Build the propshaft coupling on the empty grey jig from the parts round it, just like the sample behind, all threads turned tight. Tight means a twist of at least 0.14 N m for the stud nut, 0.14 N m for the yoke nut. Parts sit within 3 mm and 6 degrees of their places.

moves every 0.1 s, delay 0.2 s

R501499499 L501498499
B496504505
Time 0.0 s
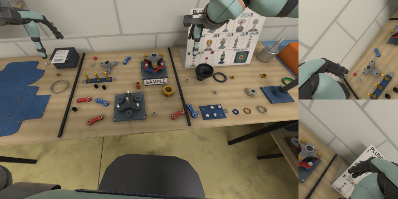C559 R541568349500600500507500600080t513490603i518589604m503590605e602516285 L425557335500600500493500400081t513510603i518411604m503410605e371532262

B487513518
B477523532
B470529541
B470529540
L496499496 B477523530
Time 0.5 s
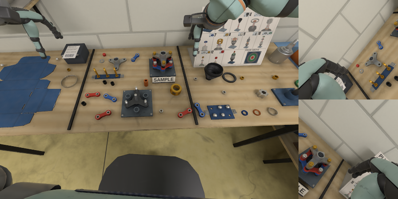C559 R540568348500600499507501600080t513490603i518589604m503590605e600515283 L424556334500600499493499400081t513510603i518411604m503410605e369531260

B489511515
hold
hold
R505501503
hold
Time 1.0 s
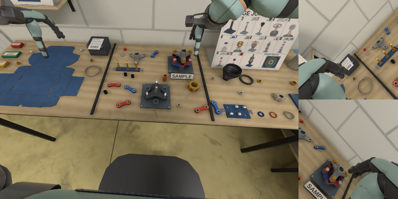C559 R542569350500600499507501600080t513490603i518589604m503590605e602516284 L426556336500600500493500400081t513510603i518411604m503410605e371533264

hold
hold
hold
hold
hold
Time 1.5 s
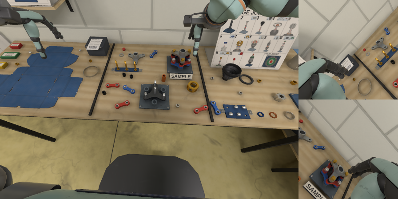C558 R541567349501600500507500600080t513490603i518589604m503590605e603516286 L425557336500600500493500400081t513510603i518411604m503410605e372532263

hold
R499498497500500501500
R497498495499502504500
R495500493497504509500
R494501491494506515500e506504497
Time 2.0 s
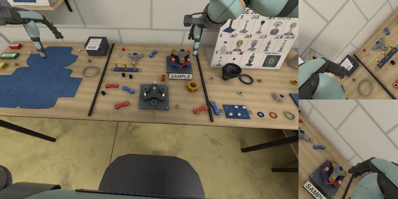C559 R540568349498600499508501600080t513490603i518589604m503590605e602516285 L425556335500600500493500400081t513510603i518411604m503410605e371532262

R492501489492509520500e507502495
R489498487490512525500e510506494
R486494485487514529500e513510493
R485489483484517534500e515509490
R485484484481521538500e518510487
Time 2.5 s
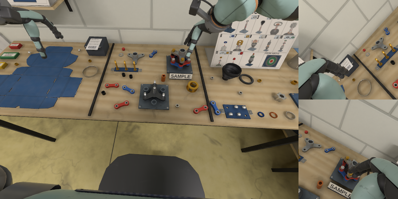C559 R533567342457589487522524595080t513490603i518589604m503590605e607519281 L425556335500600500493500400081t513510603i518411604m503410605e371532262

R486476485477525541500e516512488
R490469488473527545500e518511484
R496461493470530548500e519511481
R503455498465532550500e519510479
R512452502461532552500e518511478
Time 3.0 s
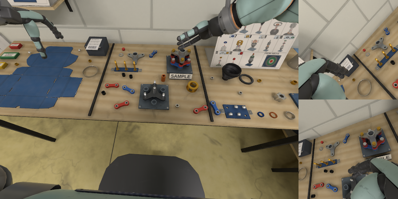C559 R524552337403524498519579559080t513490603i518589604m503590605e617524273 L425557335500600500493500400081t513510603i518411604m503410605e371532262

R524450508458533554500e518510475
R535454512455533556500e517509473
R544459514453532558500e515504471
R552468514452530560500
R558477512452529561500
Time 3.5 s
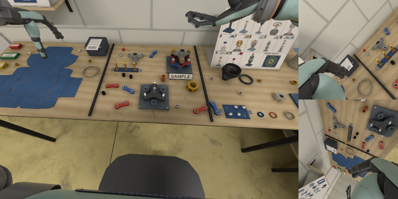C559 R540525344439458568440580496080t513490603i518589604m503590605e626527258 L425557336500600500493500400081t513510603i518411604m503410605e371532263

R560487509453528561500
R560497504456528562500
R557507498458528561500
R551515491461528560500
R545519485464529558500
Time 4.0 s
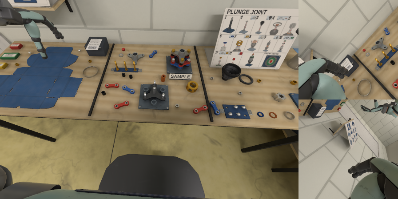C558 R574523349514514598405473518080t513490603i518589604m503590605e630526241 L425557336500600500493500400081t513510603i518411604m503410605e371532263

R538523481467530554500
R530529480470528543500
R522536483473521526500
R515540486474512512500
R508540486474505506500
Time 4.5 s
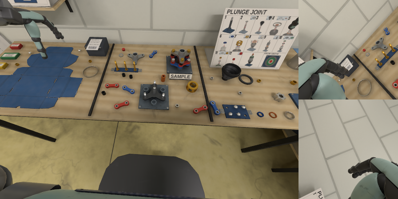C558 R594540339515579560474445579080t513490603i518589604m503590605e630520230 L425557336500600500493500400081t513510603i518411604m503410605e371533263

R503537484475501504500
R499531482478498504500
R496525481481496504500
R494520482483496504500
R494516484485496504500
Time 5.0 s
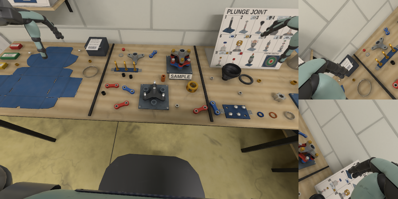C558 R595560329507598520478482596080t513490603i518589604m503590605e630522231 L425557336500600500493500400081t513510603i518411604m503410605e371532263

R494512486488496504500
R495507489492496503500
R497504493495497502500
R498501496497499501500
hold
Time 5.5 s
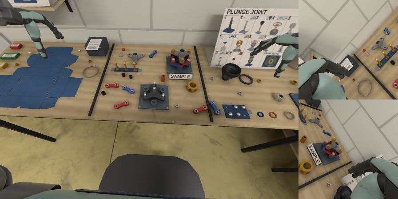C558 R592567322501600501472499596080t513490603i518589604m503590605e630523233 L425557336500600500493500400081t513510603i518411604m503410605e371533263

hold
hold
hold
R500498498
R500497497
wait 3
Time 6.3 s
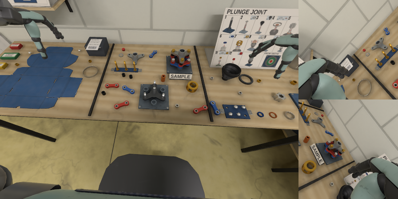C558 R591567321500600500472500596080t513490603i518589604m503590605e630523233 L425557336500600500493500400081t513510603i518411604m503410605e371533263

L505505505500501500500t500497501i500503501m500504500
L511512513500503500500t500491501i500509501m500509500
L518520522500505500500t500488501i500511501m500512500
L524527529500506500500t500488500i500512500m500512500
L528530533501507500500t500489500i500511500m500512500
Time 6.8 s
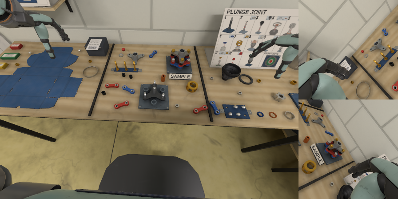C558 R591567322500600500472500596080t513490603i518589604m503590605e630523233 L430562342500600499489499401071t513503605i518419606m503418605e373539271

L530532535501507500500t500489500i500511500m500512500
L531533535501507500500t500487500i500511500m500512500
L531534536501507500500t500488500i500511500m500512500
L530534536501507500500t500489500i500511500m500511500
L530534536501508500500t500492500i500506500m500505500
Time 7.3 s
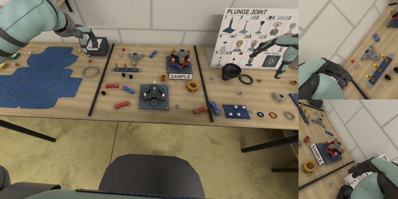C558 R591567321500600500472500596080t513490603i518589604m503590605e630523232 L446581361500600499476499403036t513485605i518436606m504437605e387557290

L530534536502508500500t500497500i500504500m500504500
L530534535502507500500t500496499i500505499m500503499
L527531532501506500500t502481494i499515496m500508498
L522528527501505500500t500499500i500501500m500501500
L513522516502504500500i500496501
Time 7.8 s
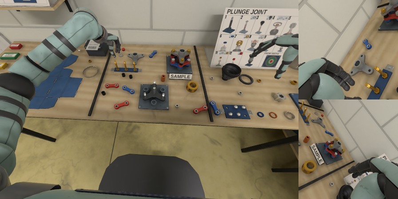C559 R591567321500600500472500596080t513490603i518589604m503590605e630522232 L462599380499600498463498407015t513474604i517448605m504445605e408568302

L505516507
L500509501
Lm500499500
hold
hold
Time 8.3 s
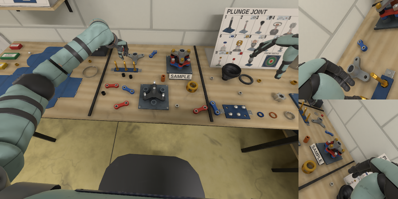C559 R591567321500600500472500596080t513490603i518589604m503590605e630522232 L466608385499600500460500409020t513477604i517444606m504445605e414572304

hold
hold
L498497499
L498497498
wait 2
L496509502500500499500
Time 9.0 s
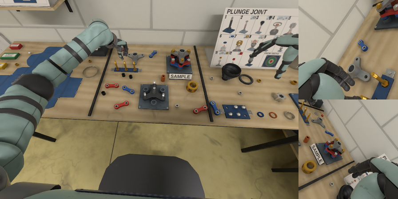C559 R591567321500600500472500596080t513490603i518589604m503590605e630522232 L466607385499600500460500409021t513477605i517444606m504444605e413572304

L494520505
L496527505
L498529502
L498525500
L499520499
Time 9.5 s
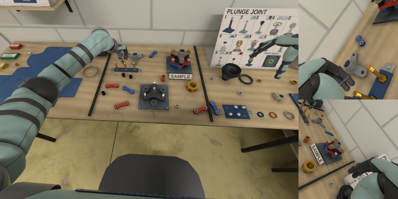C559 R591567321500600500472500596080t513490603i518589604m503590605e630522232 L465618387500600500460500409021t513477605i517444606m504444605e416576303

L499510499
hold
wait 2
Lt500495500i500506500m500505500
hold
Lt500495500i500506500m500505500
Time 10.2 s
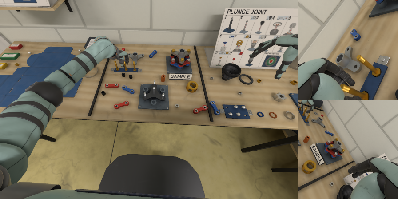C559 R591567321500600500472500596080t513490603i518589604m503590605e630522232 L464624387500600500460500409020t513477605i517444606m504444605e417579302

Lt500495500i500506500m500505500
Lt500495500m500505500
Lt500496499i500504499m500501500
Lt500494498i500505498m500502499
Lt500496498i500503498m500501499
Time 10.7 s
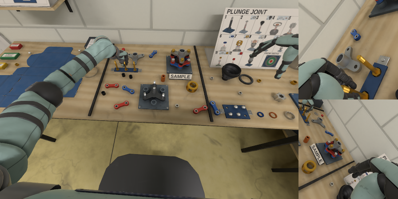C559 R591567321500600500472500596080t513490603i518589604m503590605e630522232 L464624387500600500460500409005t513470605i517452606m504452605e417579302

Lt500496499i500503499m500503499
hold
hold
L500489498
L501479496500502499500
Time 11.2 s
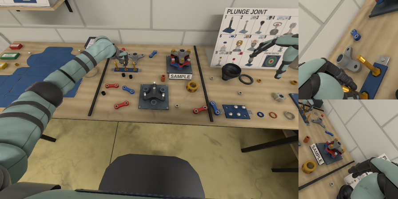C559 R591567321500600500472500596080t513490603i518589604m503590605e630522232 L464624387500600500460500409003t513469604i518454605m503452605e417579302

L508472487500509499500
L515471476500516500500
L523478464500524500500t501495498
L529487456500530500500
L531492454499533500500i500503499
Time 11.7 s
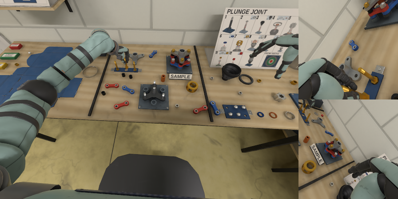C559 R591567321500600500472500596080t513490603i518589604m503590605e630522232 L469613380500600500444501417003t513469604i518454605m503452605e411576301

L532493453499533500500m500503499
L533493453499533500500t500495499
L532494454499533499500
L529496457499530499500
L523499464500524500500
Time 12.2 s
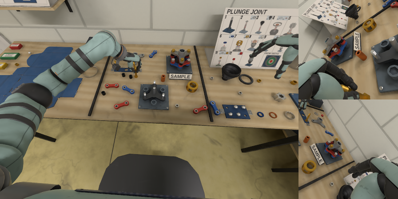C559 R591567321500600500472500596080t513490603i518589604m503590605e630522232 L487609355500600500407500463002t513468604i518455605m503452605e411578300

L515504477500515500500
L507508489499508499500
L501506496
Lt500497499i499501500
hold
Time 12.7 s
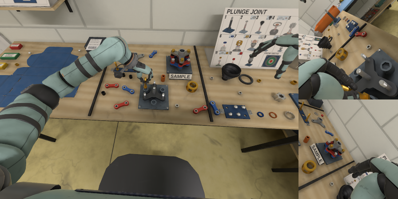C558 R591567321500600500472500596080t513490603i518589604m503590605e630522232 L495611342501600500400501494001t513468604i518455605m503452605e414580300

hold
L499502501501503499500
L499506503502507499500
L499507503503508498500
L498506502503506498500
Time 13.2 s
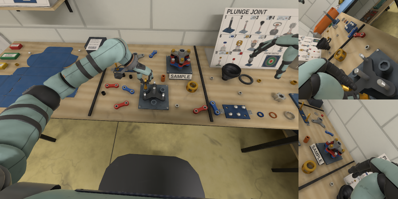C558 R591567321500600500472500596080t513490603i518589604m503590605e630522232 L495613343502600501400502497002t513468604i517454605m503452605e415581300

L498504500
L499503499500501500500
L499503499
L499502499
L499502499
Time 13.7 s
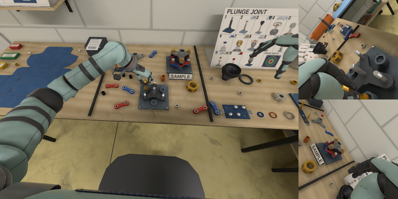C559 R591567321500600500472500596080t513490603i518589604m503590605e630522232 L495616344503600503400503505002t513468604i517454605m503452605e416583299

L499502499
L499501499
hold
Lt499497499
hold
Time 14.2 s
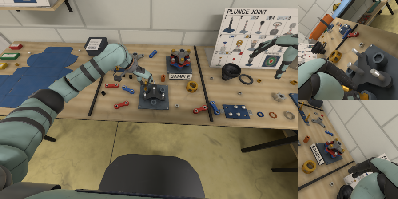C559 R591567321500600500472500596080t513490603i518589604m503590605e630522232 L495618344503600503400503505002t513468604i517455605m503453605e416584299

hold
Lt500499500i500501500m500501500
L499498499t500501500i500499500m500499500
Lt500501500i500498500m500498500
Lt500502500i500497500m500498500
L500498499t500502500i500497500m500497500
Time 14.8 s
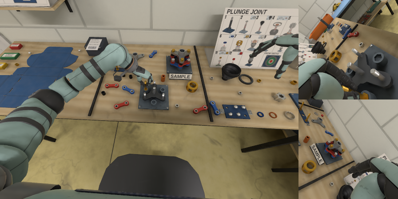C558 R591567321500600500472500596080t513490603i518589604m503590605e630522232 L495618344503600503400503505004t513469604i517454605m503452606e416584299

Lt500506500i500493500m500495500
Lt500507500i500492500m500494500
hold
hold
hold
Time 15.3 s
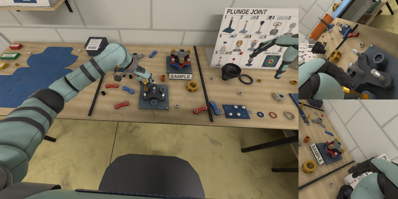C559 R591567321500600500472500596080t513490603i518589604m503590605e630522232 L495618344503600503400503505017t513475604i517446605m503446605e416584299

hold
hold
L499487499
L498474501500499500500
L496462507500494500500
L493456515500487500500
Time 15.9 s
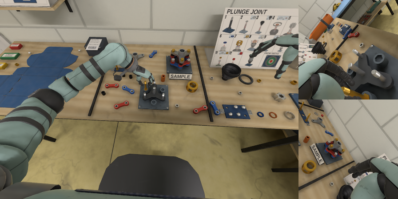C559 R591567321500600500472500596080t513490603i518589604m503590605e630522232 L495614344503600503400503505021t513477604i517444605m503444606e415581300

L488471527499477500500
L483491538498468500500e499494503
L481503542498464500500
L481508543499463500500
L481510543500463500500
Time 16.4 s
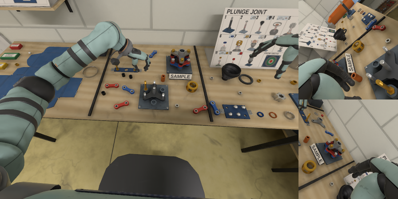C559 R591567321500600500472500596080t513490603i518589604m503590605e630522232 L489601358502600501406502465021t513477604i517444605m503444606e413573304

L481511542500464501500
L483510539500466501500
L485511534500470501500
L489513522500480501500
L494514511501490501500
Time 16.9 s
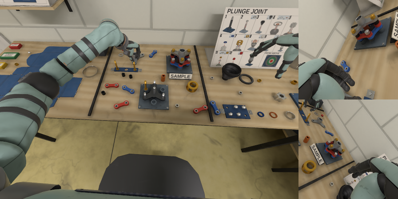C559 R591566321500600500472500596080t513490603i518589604m503590605e630522232 L480607381501600500447500415021t513477604i517444605m503444606e420571306

L497509503
hold
hold
L499499499500500500500
hold
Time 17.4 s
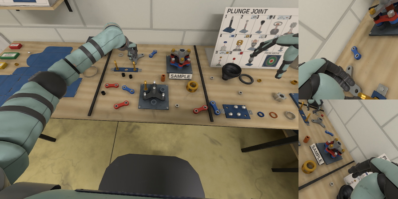C559 R591566321500600500472500596080t513490603i518589604m503590605e630522232 L478612386500600500460500409021t513477604i517444605m503444606e422572307

hold
L500506499
L500515499
L499520499
L498521499
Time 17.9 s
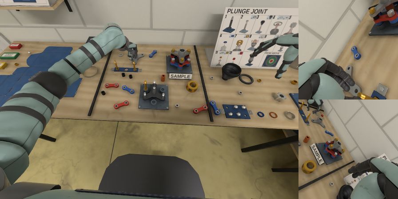C559 R591567321500600500472500596080t513490603i518589604m503590605e630522232 L478614386500600500460500409021t513477604i517444605m503444606e423574306

L499518499
L499513499
L499506499
hold
hold
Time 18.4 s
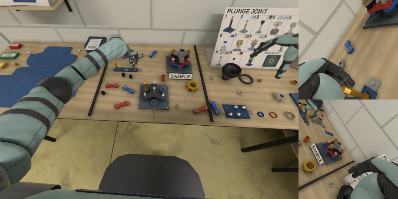C559 R591566321500600500472500596080t513490603i518589604m503590605e630522232 L478624386500600500460500408021t513477604i517444605m503444606e425577305

hold
Lt500495500i500505500m501506500
hold
Lt500495500i500505500m500506500
Lt500495500i500505500m500505500
Lt500496500i500505500
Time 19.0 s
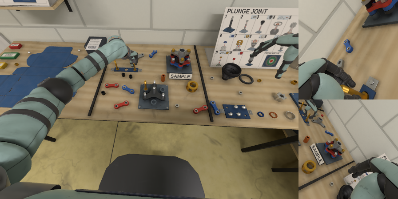C559 R591567321500600500472500596080t513490603i518589604m503590605e630522232 L478624386500600500460500408011t513473604i517449605m504450606e425578305

Lt500499500i500501500m500501500
Lt500496499i500504499m500503499
Lt500495498
Lt500496499
hold
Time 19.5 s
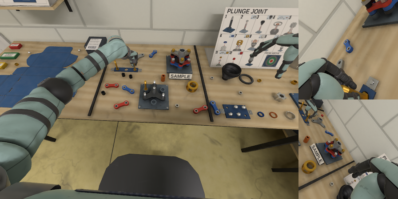C559 R591567321500600500472500596080t513490603i518589604m503590605e630522232 L478624386500600500460500408004t513470604i517453605m503453606e425578305

Lm500502499
Lt500496499
hold
L500492498t500495499m500502499
L501481497
L507472490i500503499
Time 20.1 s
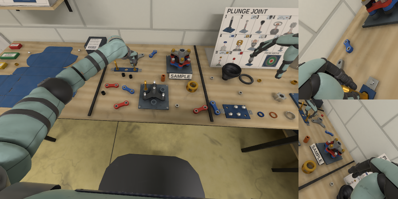C559 R591567321500600500472500596080t513490603i518589604m503590605e630522232 L478624386500600500460500409003t513469604i518453605m503454605e425577305

L519466477m500503499
L530468466
L536475458500501500500t500495498
L540480455
L541483454
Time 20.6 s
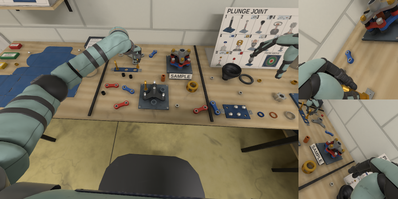C559 R591566321500600500472500596080t513490603i518589604m503590605e630522232 L488610375500600501460500409002t513469604i518454605m503454605e422575306

L542485453499501499500
L543487452
L538498457
L530517466
L519525478
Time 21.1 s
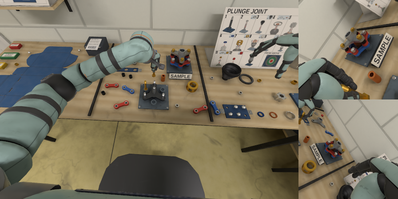C559 R591567321500600500472500596080t513490603i518589604m503590605e630522232 L511602350500600501458501409002t513468604i518454605m503454606e432576307

L508523489500501500500
L501516496
hold
hold
hold
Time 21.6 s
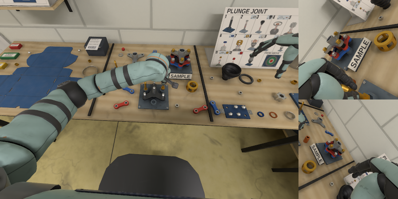C559 R591566321500600500472500596080t513490603i518589604m503590605e630522232 L518614342500600500458500409002t513468604i518454605m503454606e435582304

L499501500503505499500
L498504500506510498500
L498504499504507498500
R498498499 L499503499
L499503499
